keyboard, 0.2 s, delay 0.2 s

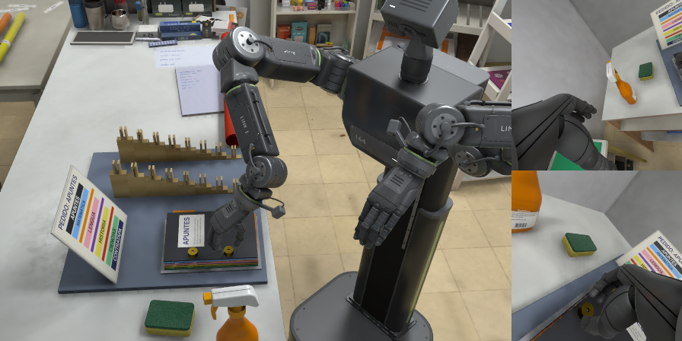R -51 913 792, 0 100 0, -91 0 -41, 27, tips 13 19 104, 20 59 105, 5 59 105, -8 34 55, -18 33 50. L 224 684 648, 0 100 0, 75 0 66, 81, tips 13 10 103, 18 -89 104, 3 -90 105, -11 -90 102, -24 -88 86. Base. Camera 990, 1 66 75, 100 -1 0

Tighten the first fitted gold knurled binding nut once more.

R> a23 r3 s1 q7
